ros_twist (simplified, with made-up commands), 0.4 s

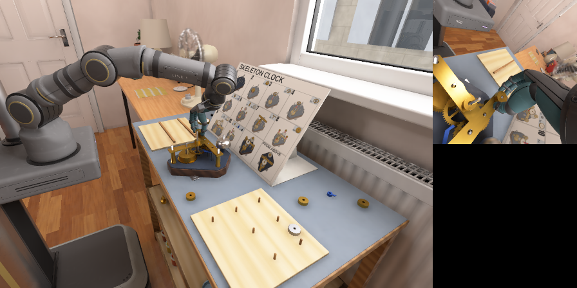R 496 -177 90, 0 0 -100, -20 98 0, 21, tips 13 22 105, 20 55 105, 5 55 106. Base. Camera 222 -797 428, 42 76 -50, 88 -48 1

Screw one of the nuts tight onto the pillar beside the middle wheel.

twist: {linear: {x: 0.000, y: 0.001, z: 0.000}, angular: {x: 0.00, y: 0.00, z: -1.81}}
gripper: {position: 0.005}
thumb: {thumb_x: 0.002, thumb_y: 0.006, thumb_z: -0.002}
index: {index_x: 0.000, index_y: -0.003, index_z: -0.001}
middle: {middle_x: 0.000, middle_y: -0.003, middle_z: 0.000}
cmd_vel: {linear: {x: 0.000, y: 0.000}, angular: {z: 0.000}}
